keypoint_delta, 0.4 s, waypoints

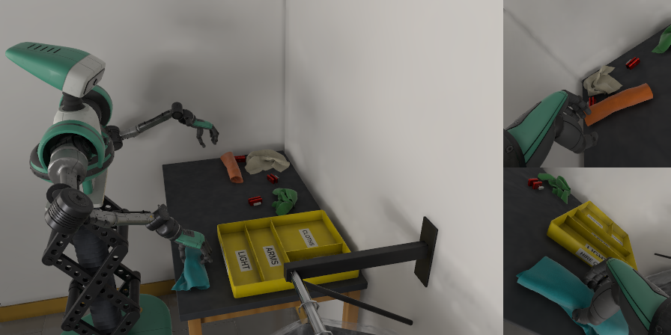R -214 1036 1307, 5 100 3, 98 -5 20, 46, tips 15 4 124, 21 65 126, 4 66 126, -13 62 121, -28 90 109. L -220 926 2004, 13 99 5, -91 14 -40, 36, tips 15 -21 124, 21 -72 125, 4 -72 125, -13 -72 122, -27 -75 109. Base. Camera 1069, -1 47 88, 100 3 0

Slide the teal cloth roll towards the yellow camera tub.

R497503498476499495515500503t500500500i500525500m501519500r500527500l500500500 L501500499503498503495500499t500500500i500500500m500500500r500500500l500500500 B500500500
